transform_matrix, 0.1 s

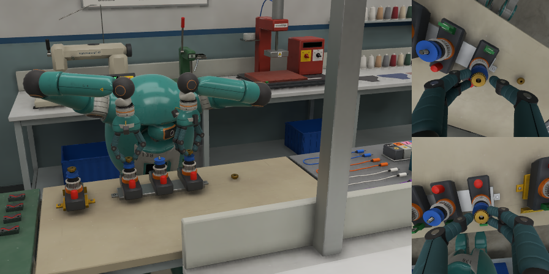R 454 -159 140, -1 1 -100, -8 -100 -1, 24, tips 0 -21 145, 12 20 146, -12 20 146. L 452 52 139, 1 0 -100, -41 91 -1, 32, tips 0 25 145, 12 -24 147, -12 -24 147. Base. Camera 1866 -319 688, -90 28 -33, 30 96 -1
right matrix: 0.996 -0.085 -0.007 0.454 -0.085 -0.996 0.008 -0.159 -0.008 -0.008 -1.000 0.140; gripper: 0.024; thumb: 0.000 -0.021 0.145; index: 0.012 0.020 0.146; middle: -0.012 0.020 0.146
left matrix: -0.913 -0.408 0.005 0.452 -0.408 0.913 -0.004 0.052 -0.003 -0.006 -1.000 0.139; gripper: 0.032; thumb: 0.000 0.025 0.145; index: 0.012 -0.024 0.147; middle: -0.012 -0.024 0.147
base: 0.000 0.000 0.000

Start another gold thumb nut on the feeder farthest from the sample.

right matrix: 0.997 -0.081 -0.007 0.454 -0.081 -0.997 0.007 -0.159 -0.008 -0.007 -1.000 0.140; gripper: 0.029; thumb: 0.000 -0.023 0.145; index: 0.012 0.021 0.146; middle: -0.012 0.022 0.146
left matrix: -0.912 -0.410 0.005 0.452 -0.410 0.912 -0.005 0.052 -0.003 -0.006 -1.000 0.139; middle: -0.012 -0.025 0.147
